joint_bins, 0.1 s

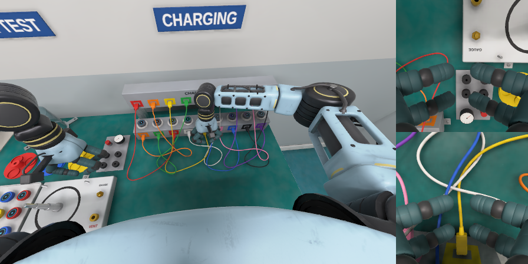R joints 80 27 -97 96 93 -87 -28, 397 -71 814, -25 -3 -97, -13 99 0, 15, tips 19 -16 109, 19 15 109, -19 15 109, -19 -16 109. L joints 106 92 -99 140 104 -102 -40, 268 303 945, -20 0 -98, 0 100 0, 14, tips 19 15 109, 19 -15 109, -19 -15 109, -19 15 109. Torso joints 644. Base. Head -6 57. Camera 122 -5 1330, 53 -5 -84, -10 -100 0

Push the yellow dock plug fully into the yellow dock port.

128 128 128 128 128 128 128 12 128 128 128 128 128 128 128 128 128 128 128 128 128 128 128 128 128 128 128 32 128 128 128 128 128 128 128 128 128 128 128 128 128 128 128 128 128 128
